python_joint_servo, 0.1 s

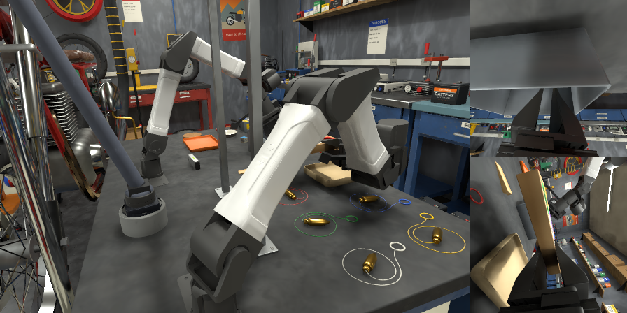R joints 13 48 100 -60 15 92, 480 -20 110, 3 100 1, -1 -1 100, 22. L joints -1 21 97 34 84 -20, 499 303 57, 48 -10 -87, 34 94 8, 17. Camera -23 -605 347, 36 87 -33, 91 -40 -6
right.servo_j([0.232, 0.838, 1.742, -1.047, 0.261, 1.601])
right.gripper.move(0.022)
left.servo_j([-0.012, 0.361, 1.690, 0.593, 1.465, -0.352])
left.gripper.move(0.017)

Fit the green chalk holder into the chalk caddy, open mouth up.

right.gripper.move(0.012)
left.servo_j([-0.012, 0.362, 1.690, 0.593, 1.466, -0.348])
